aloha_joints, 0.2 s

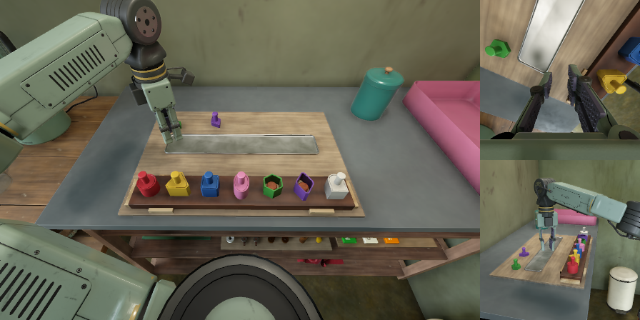R joints -80 107 73 107 68 101 30, 634 178 937, -1 -1 -100, -88 -48 1, 26. Torso joints 572. Base. Head 0 50. Camera 233 0 1297, 65 0 -76, 0 -100 0
[-1.402, 1.869, 1.281, 1.859, 1.188, 1.755, 0.531, 0.22, 0.572, 0.000, 0.000, 0.000, 0.002, 0.869]

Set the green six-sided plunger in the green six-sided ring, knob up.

[-1.290, 1.863, 1.351, 1.699, 1.252, 1.743, 0.592, 0.22, 0.572, 0.000, 0.000, 0.000, 0.003, 0.868]
